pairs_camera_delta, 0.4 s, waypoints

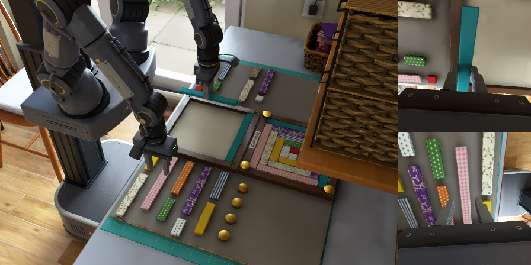R -116 100 1165, 1 71 70, -93 -25 27, 41. L 31 -134 1399, 1 71 70, -37 66 -66, 24. Camera 1716, -1 -71 -70

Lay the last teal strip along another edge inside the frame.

R: position x=+1 y=+14 z=+15 | L: position x=+17 y=+17 z=+4 rotation rx=+0.5 ry=-1.3 rz=+1.3 grip=-24
